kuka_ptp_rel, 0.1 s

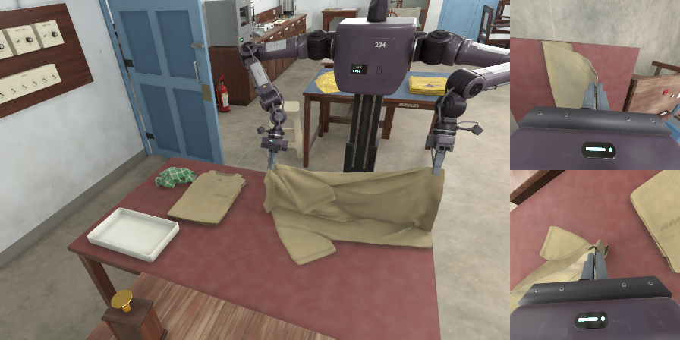R joints 72 78 -106 119 -33 -34 -46, 457 -304 236, 50 1 -87, -30 -94 -18, 3. L joints 72 73 -77 124 -74 -24 47, 460 284 341, 38 1 -92, 92 3 38, 2. Torso joints 941. Base. Camera 1441 125 932, -74 -38 -55, -41 91 -7

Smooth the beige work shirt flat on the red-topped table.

R: PTP_REL {A1 0.99, A2 0.12, A3 1.02, A4 -0.29, A5 -0.58, A6 0.78, A7 -0.84}
R: GRIP(0.0)
L: PTP_REL {A1 0.79, A2 0.23, A3 1.01, A4 0.30, A5 0.21, A6 -0.64, A7 -0.22}
L: GRIP(1.8)
